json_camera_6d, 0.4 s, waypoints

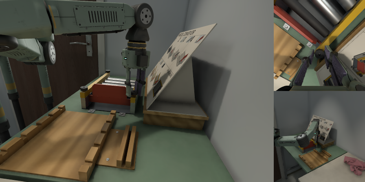R -12 -1 501, -7 93 36, 81 -15 56, 32. Base. Camera 268, 7 -93 -36
{"arm": {"position": [-0.012, -0.001, 0.501], "rotation": [-0.576, -0.336, 0.746, 0.815, -0.155, 0.559], "gripper": 0.032}, "base": [0.000, 0.000, 0.000]}

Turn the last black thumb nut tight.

{"arm": {"position": [-0.012, -0.001, 0.501], "rotation": [-0.994, -0.095, 0.058, 0.089, -0.358, 0.929], "gripper": 0.032}, "base": [0.000, 0.000, 0.000]}
